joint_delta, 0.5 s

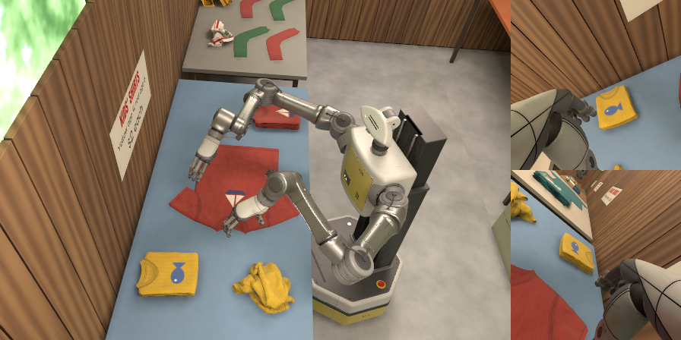R joints 78 64 -57 105 79 -55 11, 732 -176 174, 27 2 -96, 63 75 20, 104, tips 9 -10 133, 25 112 135, 6 113 135, -11 113 131. L joints 90 61 -50 107 76 -97 62, 666 201 288, 0 0 -100, -100 0 0, 104, tips 9 10 133, 25 -112 135, 6 -113 135, -11 -113 131. Torso joints 502. Base. Camera 946 1076 1590, -22 -63 -74, -96 29 4

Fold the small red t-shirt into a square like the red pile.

R505492513487569378585500t500500500i500500500m500500500r500500500 L501500500499500500500500
